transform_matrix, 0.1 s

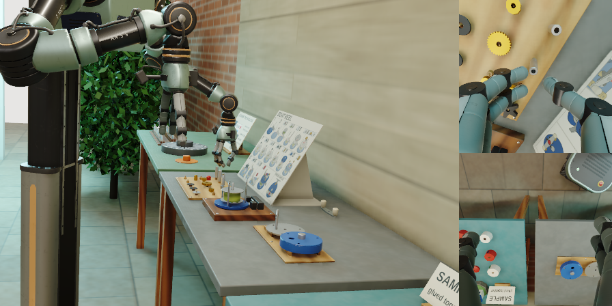R 383 -369 349, 3 0 -100, -50 87 -1, 126, tips 0 -75 146, 12 74 147, -12 74 147. L 292 579 107, 0 0 -100, 63 78 0, 17, tips 0 17 145, 12 -16 147, -12 -16 146. Base. Camera 737 -1466 519, -20 96 -18, 97 22 7
right matrix: -0.865 -0.501 0.026 0.383 -0.501 0.865 0.002 -0.369 -0.023 -0.012 -1.000 0.349; gripper: 0.126; thumb: 0.000 -0.075 0.146; index: 0.012 0.074 0.147; middle: -0.012 0.074 0.147
left matrix: -0.780 0.626 0.001 0.292 0.626 0.780 0.000 0.579 -0.001 0.001 -1.000 0.107; gripper: 0.017; thumb: 0.000 0.017 0.145; index: 0.012 -0.016 0.147; middle: -0.012 -0.016 0.146
base: 0.000 0.000 0.000

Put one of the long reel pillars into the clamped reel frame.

right matrix: -0.865 -0.501 0.026 0.383 -0.501 0.865 0.003 -0.369 -0.024 -0.010 -1.000 0.349
left matrix: -0.781 0.625 0.001 0.292 0.625 0.781 -0.001 0.579 -0.002 0.000 -1.000 0.081; gripper: 0.016; thumb: 0.000 0.018 0.146; index: 0.012 -0.017 0.146
